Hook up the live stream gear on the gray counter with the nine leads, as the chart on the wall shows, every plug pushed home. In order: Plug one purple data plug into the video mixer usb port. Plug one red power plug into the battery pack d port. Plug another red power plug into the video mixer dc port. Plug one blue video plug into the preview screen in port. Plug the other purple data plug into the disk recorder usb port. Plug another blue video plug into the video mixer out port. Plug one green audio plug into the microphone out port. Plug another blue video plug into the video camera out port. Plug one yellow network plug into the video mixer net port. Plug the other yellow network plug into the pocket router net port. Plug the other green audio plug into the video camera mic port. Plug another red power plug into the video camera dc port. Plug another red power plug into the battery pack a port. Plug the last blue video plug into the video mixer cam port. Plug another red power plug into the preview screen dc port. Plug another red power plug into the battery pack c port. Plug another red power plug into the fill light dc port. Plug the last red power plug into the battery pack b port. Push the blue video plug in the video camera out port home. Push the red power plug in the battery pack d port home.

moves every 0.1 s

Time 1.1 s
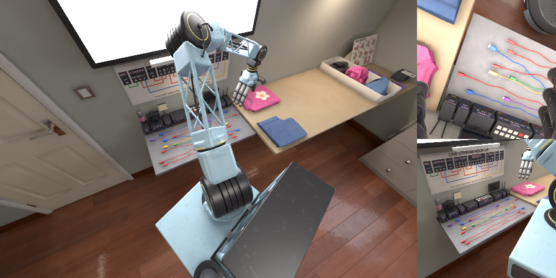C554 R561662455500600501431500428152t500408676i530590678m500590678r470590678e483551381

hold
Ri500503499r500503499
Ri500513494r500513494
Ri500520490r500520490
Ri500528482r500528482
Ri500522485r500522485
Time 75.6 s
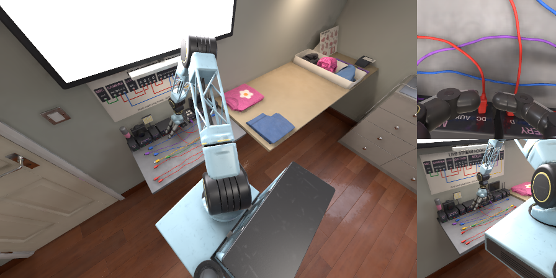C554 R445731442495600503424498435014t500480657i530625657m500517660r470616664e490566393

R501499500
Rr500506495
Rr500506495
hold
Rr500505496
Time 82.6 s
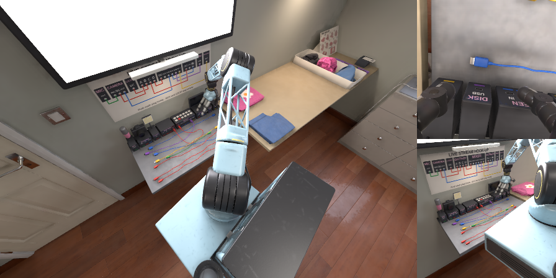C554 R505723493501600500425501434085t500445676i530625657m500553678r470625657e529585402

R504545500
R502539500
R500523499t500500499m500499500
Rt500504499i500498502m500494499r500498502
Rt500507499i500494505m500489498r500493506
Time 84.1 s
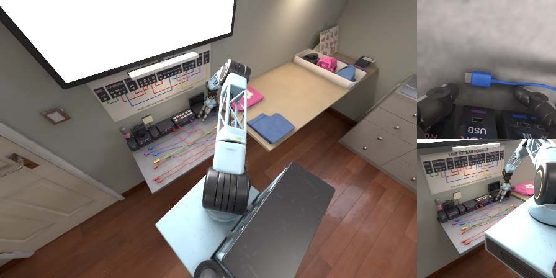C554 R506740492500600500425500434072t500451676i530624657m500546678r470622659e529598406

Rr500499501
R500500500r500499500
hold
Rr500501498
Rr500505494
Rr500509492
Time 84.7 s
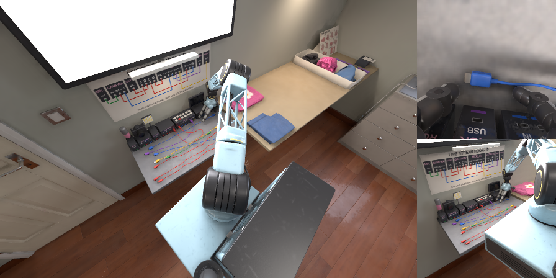C554 R506740492500600500425500434072t500451676i530624657m500546678r470618663e529598406

Rr500509491
R501500499r500509491
R504500494500501499500r500508491
R507500489r500503495
R509500486r500507493
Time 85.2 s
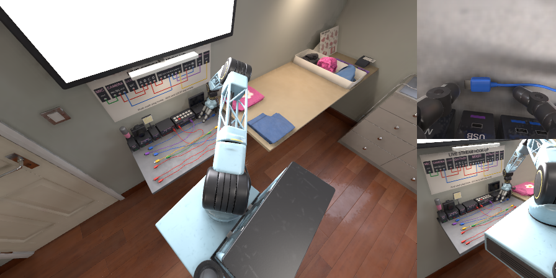C554 R508740490501600501424501435072t500451676i530624657m500547678r470622659e530596405

R510500486r500505496
R510500486r500505496
R508500488r500501499
R504498494
R500494501
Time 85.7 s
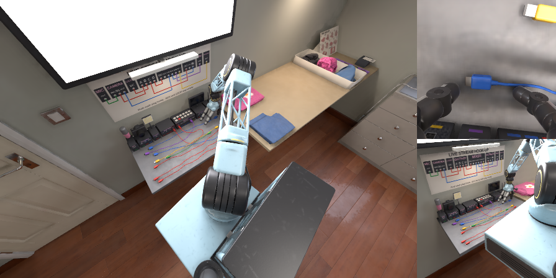C554 R512740485501600501424501435072t500451676i530624657m500547678r470624658e533591403

R497486504
R499480504
R503476505
R505480504
R503488503
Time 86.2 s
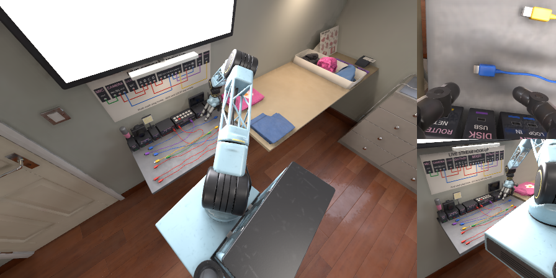C554 R512730487501600501424501435072t500451676i530624657m500547678r470623658e533586402

hold
hold
hold
R504501497500508500500
R506502494500516500500
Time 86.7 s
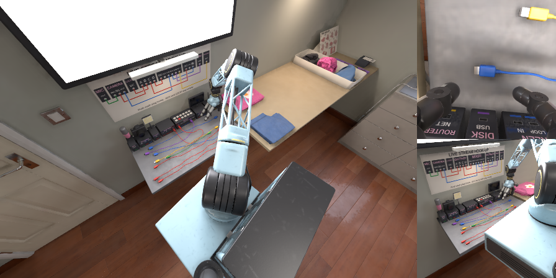C554 R514731486501600500420501440072t500451676i530624657m500547678r470623658e533586402

R508503493500521500500
R507504493500523500500
R506505494500523500500
R505507495500520500500
R504510496500515500500
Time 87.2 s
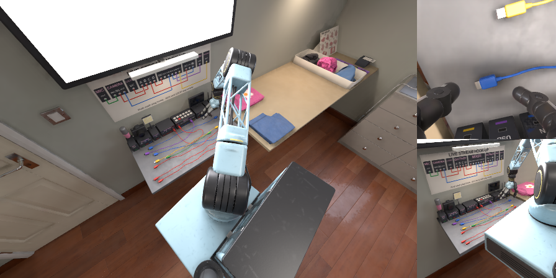C554 R516733483501600500404501473072t500451676i530624657m500547678r470623658e531584401

R504514497500510500500
R502510498500505500500
hold
hold
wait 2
R500502500
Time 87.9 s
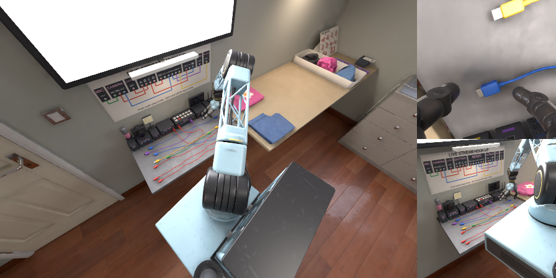C555 R517737483501600500402501480072t500451676i530624657m500547678r470623658e530586402

R500504500
R499506500
R499506500
R500505500
R500505500
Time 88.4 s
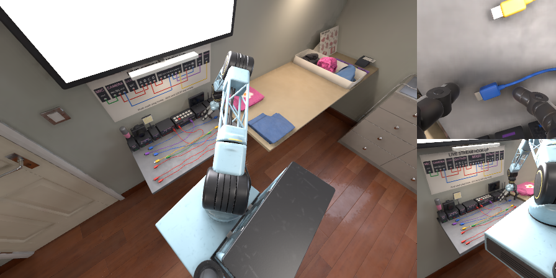C554 R517739483501600500402501480072t500451676i530624657m500547678r470623658e530588403

R500506500
hold
R500500500
hold
hold
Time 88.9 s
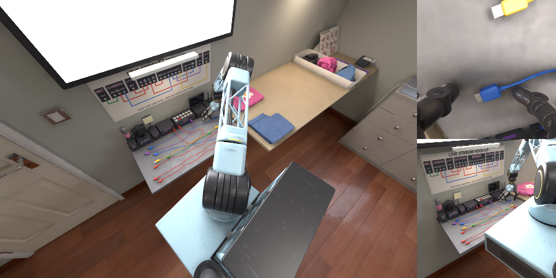C554 R517740483500600500402500480072t500451676i530624657m500547678r470623658e530589403

hold
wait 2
R500505498t500501498m500499498
R499509496500500499500t500505493m500496493
R499512495t500508488m500492488
R498513495t500511484m500489485
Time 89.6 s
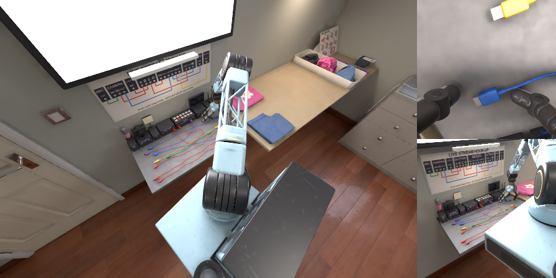C554 R517742482502600501402502480061t500455669i530624657m500540669r470623658e529589403

R497512495t500512487m500489488
R496509495t500510492m500490494
R496506495m500490498
R497503495t500504499m500489499
R497501496t500503501m500489500
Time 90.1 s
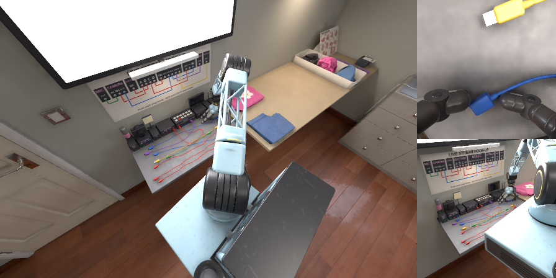C554 R516745480501600500402501480033t500468656i530624657m500524660r470623658e528590404

R498500496t500505501m500489500
R497500496t500507501m500495500
R497500496t500509500m500495500
R497500497t500511500m500497500
R498500497500500501500t500507500m500500501
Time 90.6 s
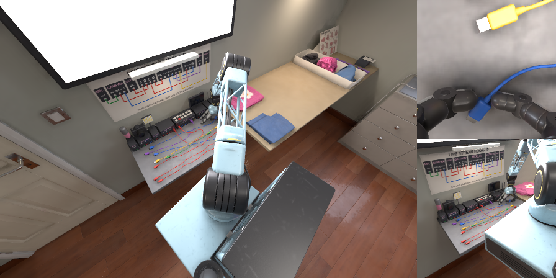C554 R514745478501600500402501480014t500478658i530624657m500516660r470623658e528589404

R498500496t500500499i500499501m500496499r500500499
R498500496500500501500t500501498i500494505m500492497r500496503
R498500497500500501500t500501498i500493506m500491496r500492506
R499500499i500493506m500492497r500492507
R501501500500500501500t500504498i500492506m500493497r500492506
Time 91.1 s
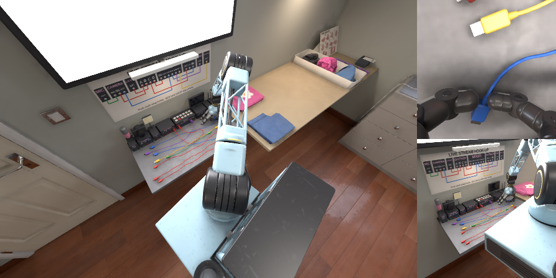C554 R513745477499600500402499480009t500478657i530618663m500511659r470616664e529588403

Rt500505499i500492506m500492497r500493505
R502501500t500506498i500492506m500491496r500492505
Ri500492505r500492506
Ri500492505m500492496r500492505
Rt500504499i500494504m500493497r500492505
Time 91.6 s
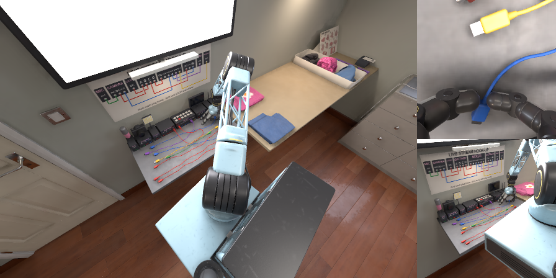C554 R513745477497600500402497480007t500480657i530612667m500510659r470612667e531589403

Rt500503499i500492505m500494498r500495503
Ri500492505m500495498r500498501
Rt500502500i500495503m500496499r500501499
Rt500505498i500498501m500492496r500504497
Rt500508497i500497502m500487493
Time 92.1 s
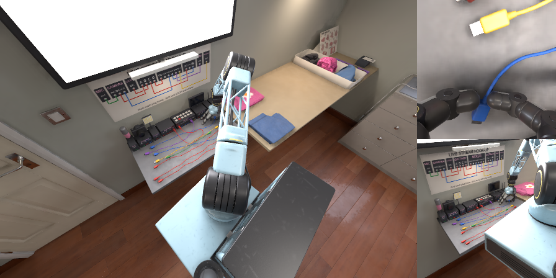C554 R513745477496600500402497480007t500480658i530611668m500510660r470611668e532589403

Rt500512494i500494503m500482489r500501499
Ri500492505r500499501
Rt500511495r500498502
Ri500492505r500497502
R502503501
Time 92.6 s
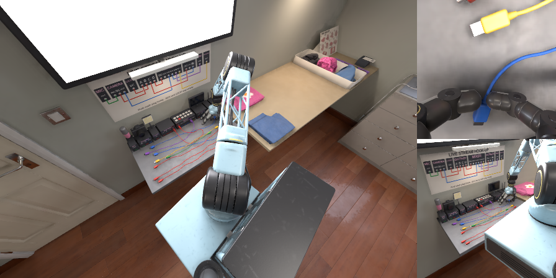C554 R513745477497600500402497480005t500481657i530610668m500510660r470612668e531589403

Rm500482489
Rr500495503
R502503502
Rr500494504
R502503502i500492505r500493505
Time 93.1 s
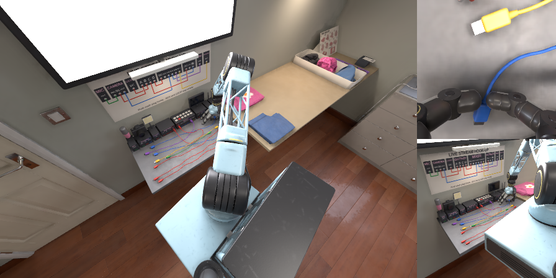C554 R513745477497600500402497479005t500482657i530610668m500510660r470611668e531589403

hold
R501503502i500492505r500495503
Ri500492505r500497502
Rt500509496i500492505m500486492
R502504501i500492505
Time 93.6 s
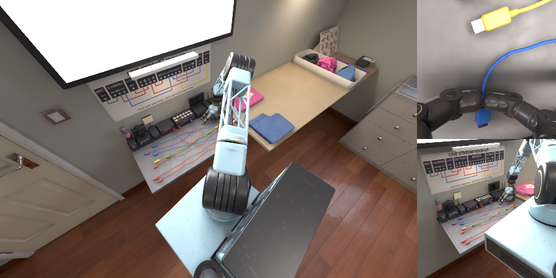C554 R513745478496600500402496479000t500484657i530608670m500505658r470609669e532589403

Rt500510495i500507495r500506496
Ri500510493r500509493
Ri500510493
Rt500509495i500509493m500485491r500509493
Ri500507494r500508493
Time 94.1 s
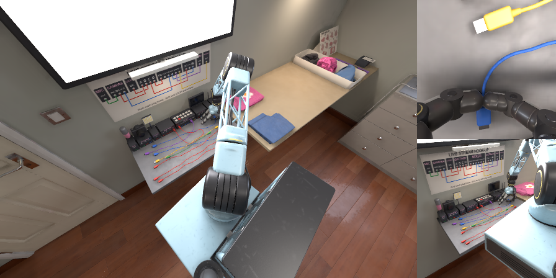C554 R513745478498600500402498479000t500484657i530620661m500505658r470617664e531589403

Rr500508493
Rr500504496
hold
hold
hold
R499488498500496500500
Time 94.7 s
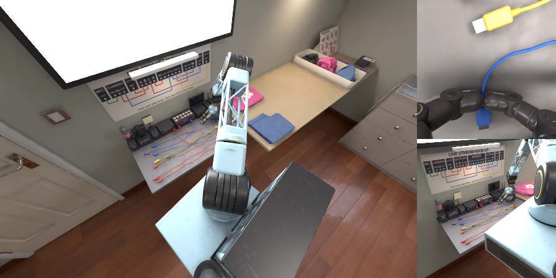C554 R513745478498600500402499480000t500484657i530623658m500505658r470617664e530589403

R497475497500490501500
R492467498501482502500
R485472498501476503500
R478487500501475503500
R475503499500477503500
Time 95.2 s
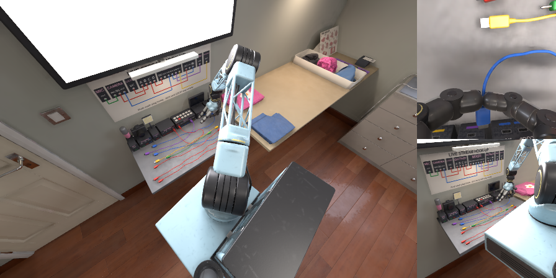C554 R508733477495600501413496451000t500484657i530623658m500505659r470617664e534581400

R476515503500484502500
R481517508500492501500
R489512508501497501500
hold
hold
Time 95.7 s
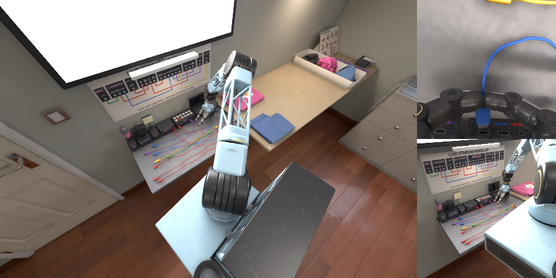C555 R500739479493600500422495438000t500484657i530623658m500505659r470617664e533588402

hold
hold
R495501502497500504500
R492501504495500507500
R492502506495500506500
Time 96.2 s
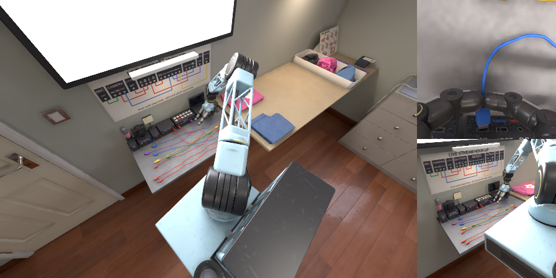C554 R498739480488599497422489438000t500484657i530623658m500505659r470617664e536591403

R494501507
R494500504
R498500502
hold
hold
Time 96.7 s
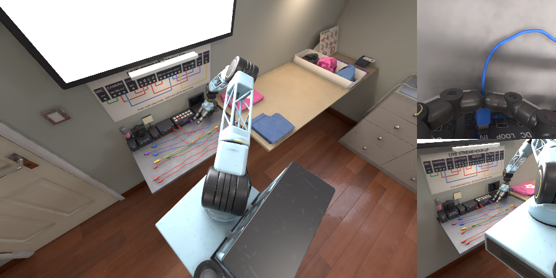C554 R497740481486599495423486438000t500484657i530623658m500505659r470617664e536595404

hold
R498498503
R496498505501499501500
R495497507
R494497508
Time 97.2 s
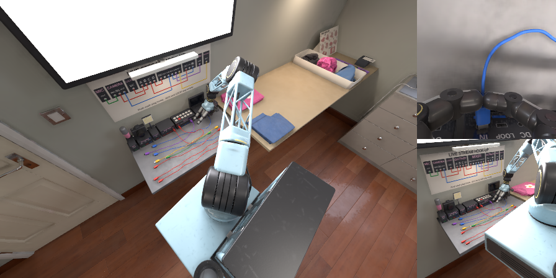C554 R497740481485599495423486438000t500484657i530623658m500505659r470617664e537595404

R493496508i500502498r500503497
R493497508
R492496509m500487492
R492497509
hold
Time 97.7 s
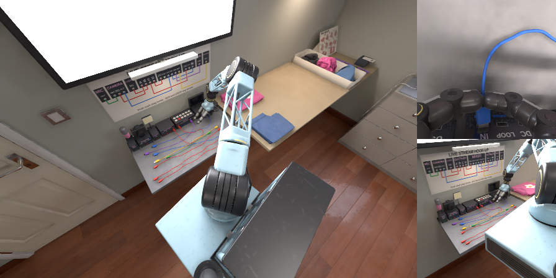C554 R496740482485599495423486438000t500484657i530623658m500505659r470614666e536595404

hold
hold
hold
R497497503
R502497497
R502499496
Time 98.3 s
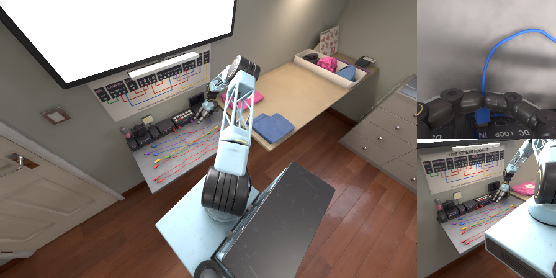C555 R497739481485599496423486438000t500484657i530623658m500505659r470614666e538594403

R501503497500499499500
R500504499
R502502500500500499500m500488493
hold
Rm500489493
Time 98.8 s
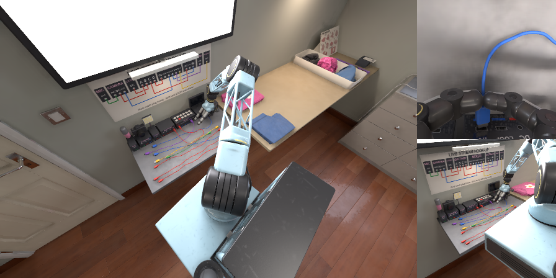C554 R498740480486599496423487437000t500484657i530623658m500505659r470614666e537594403

hold
hold
R498499499
R497499499
hold
hold
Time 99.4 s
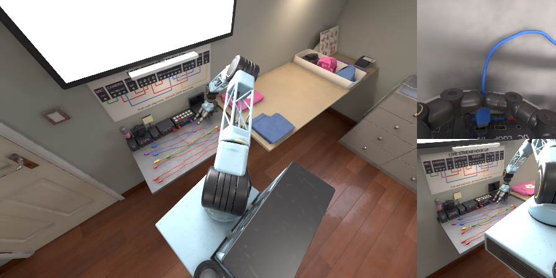C554 R497740480486599496423487437000t500484657i530623658m500505659r470614666e537593403

hold
R502500500499500500500
hold
R501501503
R497500505
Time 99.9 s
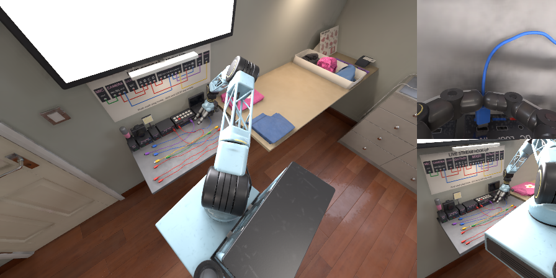C554 R497740481486599495423486437000t500484657i530623658m500505659r470614666e537594403

hold
hold
hold
hold
hold
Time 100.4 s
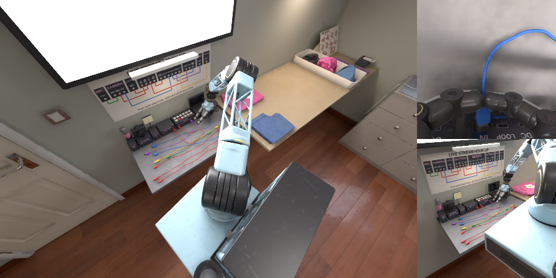C554 R497740481486599495423486437000t500484657i530623658m500505659r470614666e536595404

R500500501
hold
R500500501
hold
hold
R502499498
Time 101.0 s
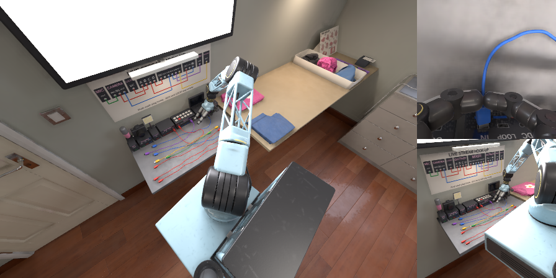C554 R497740482486599495423486437000t500484657i530623658m500505659r470614666e536595404

R503499496
R502498496
R499498498499501501500
hold
hold
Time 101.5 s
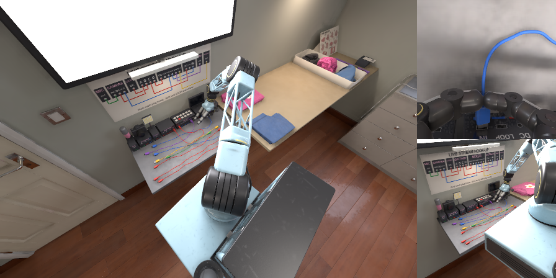C555 R497740480485599495423485438000t500484657i530623658m500505659r470614666e537594403

hold
R498499502501500499500
R496499504
R496499504
R497499503501500500500
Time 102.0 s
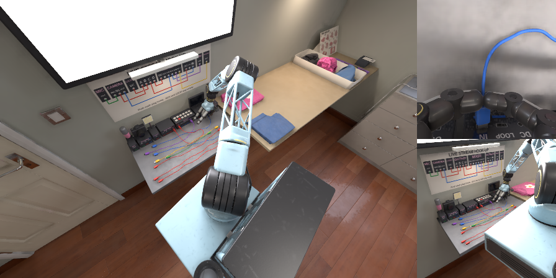C554 R497740481486599495423486438000t500484657i530623658m500505659r470614666e536594404

R498499503
hold
hold
R497498504500499500500
R495498506
R494497507
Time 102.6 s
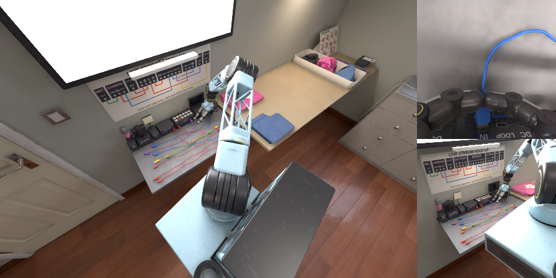C554 R497740481486599495423487438000t500485657i530623658m500505659r470614666e536595404

R494497508
R493496509
R493497509500499501500
hold
R492496509
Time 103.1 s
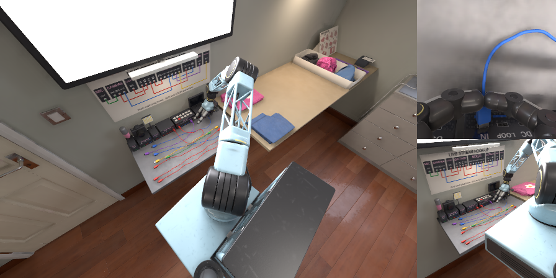C554 R496740482486599495423486438000t500485657i530623658m500506660r470614666e536595404

Rm500490494
hold
R492497509
hold
hold
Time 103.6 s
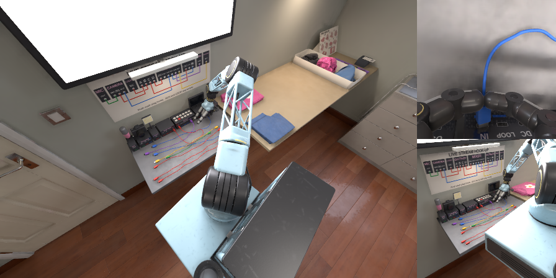C554 R496740482486599495423486438000t500485657i530623658m500506660r470614666e536595404

R492497509
hold
R493497508
R497497502
R501497496
R502500495
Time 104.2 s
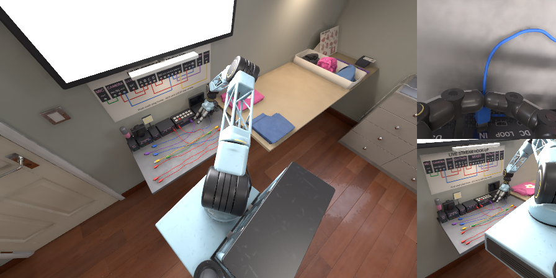C555 R497739481485599496423486438000t500485657i530623658m500506660r470614666e537594403

R501503496500500499500
R501503499
R501501500t500507495
R502499500t500507496
hold
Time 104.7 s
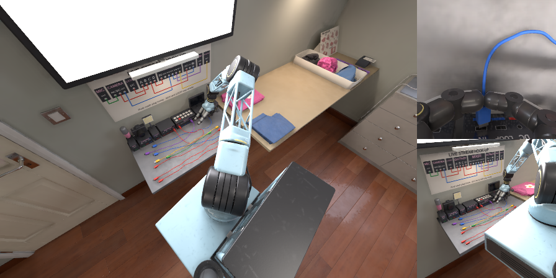C554 R498740480486599496423486438000t500485657i530623658m500506660r470614666e537594403

Rt500506496
R498500500
R498500499
hold
R499500500
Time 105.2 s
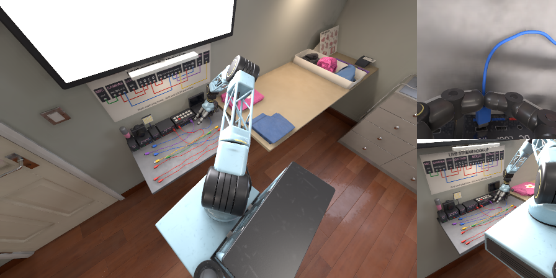C555 R497740480486599496423486438000t500485657i530623658m500506660r470614666e537594403

R497500504
R496500505
hold
hold
hold
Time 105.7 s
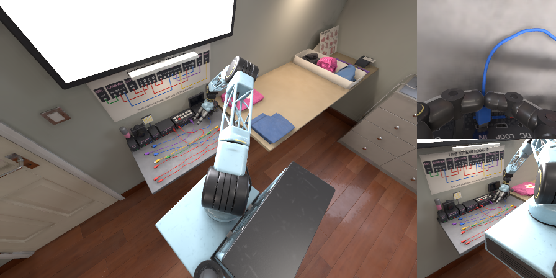C554 R496740481486599496423486438000t500485657i530623658m500506660r470614666e536595404

hold
R501499498
R503499496
R505499493
R506499493
R505498495
